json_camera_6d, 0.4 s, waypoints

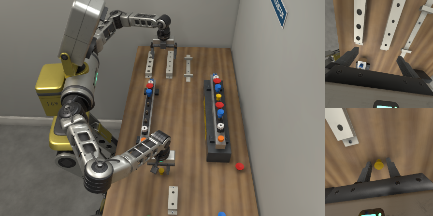R -3 268 1278, 1 70 71, -100 -3 5, 42. L 9 -285 1665, 1 71 71, 100 3 -5, 110. Base. Camera 1113, -2 -70 -71
{"right": {"position": [-0.003, 0.268, 1.278], "rotation": [-0.059, 0.709, -0.702, -0.998, -0.033, 0.051], "gripper": 0.042}, "left": {"position": [0.009, -0.285, 1.665], "rotation": [0.063, -0.707, 0.704, 0.998, 0.035, -0.055], "gripper": 0.110}, "base": [0.000, 0.000, 0.000]}

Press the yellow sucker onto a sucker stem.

{"right": {"position": [-0.003, 0.268, 1.278], "rotation": [-0.059, 0.710, -0.702, -0.998, -0.033, 0.052], "gripper": 0.013}, "left": {"position": [0.009, -0.285, 1.665], "rotation": [0.063, -0.707, 0.704, 0.998, 0.035, -0.055], "gripper": 0.110}, "base": [0.000, 0.000, 0.000]}
